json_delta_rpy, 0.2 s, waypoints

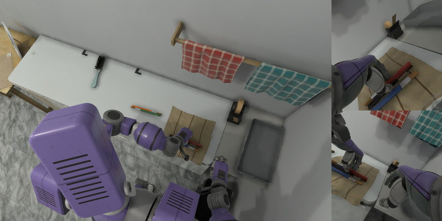R 315 -279 882, 26 16 -95, 97 -1 26, 42, tips 15 18 125, 21 75 125, 4 75 125, -13 76 122. L 398 -103 827, 0 0 -100, -98 20 0, 18, tips 15 -30 124, 22 -63 126, 4 -64 126, -13 -64 121. Base. Camera 144 -190 1965, 30 21 -93, 39 -92 -8

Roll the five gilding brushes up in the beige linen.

{"right": {"thumb": {"thumb_x": 0.2, "thumb_y": -0.7, "thumb_z": -0.4}, "middle": {"middle_x": 0.0, "middle_y": 0.2, "middle_z": 0.0}}, "left": {"position": {"x": 0.0, "y": 0.0, "z": 3.5}, "grip": 0.18, "thumb": {"thumb_x": 0.0, "thumb_y": -0.7, "thumb_z": 0.0}, "index": {"index_x": 0.1, "index_y": -0.4, "index_z": 0.1}, "middle": {"middle_x": 0.0, "middle_y": -0.4, "middle_z": 0.0}}}
